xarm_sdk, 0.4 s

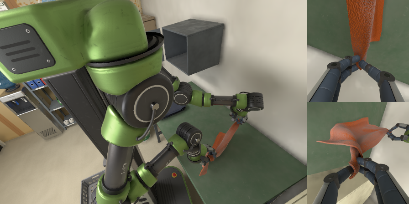R 321 -162 273, 67 13 -73, 62 46 64, 0, tips 0 -6 145, 12 4 146, -12 4 147. L 607 40 205, 25 6 -97, -52 85 -8, 0, tips 0 10 145, 12 -3 146, -12 -3 147. Base. Camera 106 -478 935, 1 78 -63, 97 -16 -18
right.set_servo_cartesian([321.0, -162.0, 273.0, 138.8, 12.7, 115.6])
right.set_gripper_position(0)
right.move_thumb(0.0, -6.0, 144.9)
right.move_index(11.5, 3.9, 146.1)
right.move_middle(-11.5, 3.7, 147.3)
left.set_servo_cartesian([607.4, 40.5, 205.1, -175.3, 14.4, -147.7])
left.set_gripper_position(0)
left.move_thumb(0.0, 10.4, 144.8)
left.move_index(11.5, -3.5, 146.4)
left.move_middle(-11.5, -3.4, 146.7)
base.move(0.0, 0.0, 0.0)

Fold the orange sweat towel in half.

right.set_servo_cartesian([326.1, -162.8, 276.4, 136.8, 11.7, 111.8])
right.move_thumb(0.0, 19.6, 129.1)
right.move_index(11.5, -15.6, 135.4)
right.move_middle(-11.5, -19.0, 134.6)
left.set_servo_cartesian([584.7, 74.2, 217.8, -166.0, 24.3, -137.5])
left.move_thumb(0.0, -14.7, 130.7)
left.move_index(11.5, 15.9, 135.7)
left.move_middle(-11.5, 16.8, 135.5)
